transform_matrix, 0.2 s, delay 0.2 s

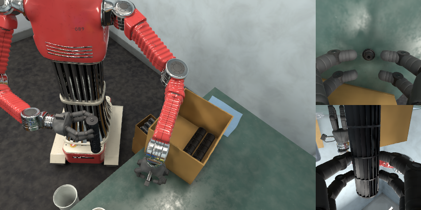R 477 149 153, 8 100 0, -100 8 0, 37, tips 18 -31 146, 18 23 146, -18 23 146, -18 -30 146. L 623 399 20, 0 1 -100, -34 -94 -1, 33, tips 18 25 131, 18 -25 131, -18 -25 131, -18 24 131. Camera 991 291 959, -62 12 -77, 3 99 14
right matrix: -0.004 -0.996 0.085 0.477 -0.001 0.085 0.996 0.149 -1.000 0.004 -0.001 0.153; gripper: 0.037; thumb: 0.018 -0.031 0.146; index: 0.018 0.023 0.146; middle: -0.018 0.023 0.146; ring: -0.018 -0.030 0.146
left matrix: 0.939 -0.343 -0.002 0.623 -0.343 -0.939 0.006 0.399 -0.004 -0.005 -1.000 0.020; gripper: 0.033; thumb: 0.018 0.025 0.131; index: 0.018 -0.025 0.131; middle: -0.018 -0.025 0.131; ring: -0.018 0.024 0.131

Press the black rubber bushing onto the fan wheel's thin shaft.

right gripper: 0.022; thumb: 0.018 0.002 0.133; index: 0.018 -0.017 0.124; middle: -0.018 -0.017 0.124; ring: -0.018 0.012 0.127
left matrix: 0.939 -0.343 -0.006 0.613 -0.343 -0.939 0.004 0.403 -0.007 -0.002 -1.000 0.022; ring: -0.018 0.024 0.130
